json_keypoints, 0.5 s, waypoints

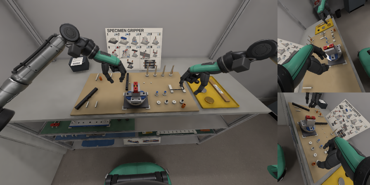R 432 -248 157, -10 10 -99, 75 66 -1, 35, tips 15 11 125, 15 79 126, 6 44 74, -10 40 66, -21 39 60. L 490 83 168, -10 -7 -99, -25 97 -4, 26, tips 15 -26 124, 24 -67 126, 6 -68 125, -10 -40 66, -21 -39 59. Base. Head -3 40. Camera 147 -4 455, 67 -4 -74, -5 -100 1
{"right": {"points": [443.4, -259.5, 276.3, 410.8, -266.1, 157.8, 452.3, -229.9, 157.1], "thumb": [15.0, 11.4, 124.7], "index": [15.0, 79.3, 125.6], "middle": [6.1, 43.6, 74.1], "ring": [-10.1, 40.4, 65.9], "little": [-21.1, 39.2, 59.6]}, "left": {"points": [502.9, 90.9, 286.8, 484.4, 105.2, 166.8, 496.2, 60.4, 168.6], "thumb": [15.2, -26.0, 124.4], "index": [24.1, -67.1, 125.8], "middle": [6.4, -67.5, 125.2], "ring": [-9.5, -39.9, 65.6], "little": [-21.1, -38.6, 59.0]}, "base": [0.0, 0.0, 0.000], "head": [-0.052, 0.696]}

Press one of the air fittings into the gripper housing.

{"right": {"points": [457.4, -188.0, 242.4, 453.9, -210.7, 123.6, 479.0, -192.1, 123.4], "thumb": [15.0, 26.9, 124.7], "index": [15.2, 62.8, 125.2], "middle": [6.0, 43.4, 74.0], "ring": [-10.2, 40.4, 66.0], "little": [-21.6, 39.5, 59.4]}, "left": {"points": [508.8, 219.7, 292.4, 470.9, 219.9, 176.3, 496.2, 181.4, 177.1], "thumb": [15.1, -26.3, 124.4], "index": [24.1, -67.0, 125.8], "ring": [-9.6, -39.8, 65.6], "little": [-20.9, -38.7, 58.6]}, "base": [-0.2, -0.1, 0.000]}
